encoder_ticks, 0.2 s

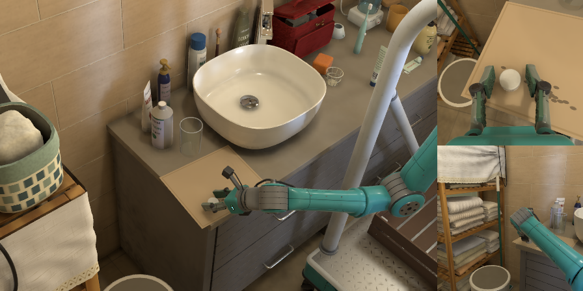R joints 29 10 96 -38 -69 -131, 794 -420 28, 20 -76 -62, -97 -26 0, 48. Camera 1556 333 1340, -50 -49 -71, -75 66 7
2373,2159,3135,1618,1264,555,48

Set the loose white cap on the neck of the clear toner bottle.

2385,2178,3144,1684,1199,510,48
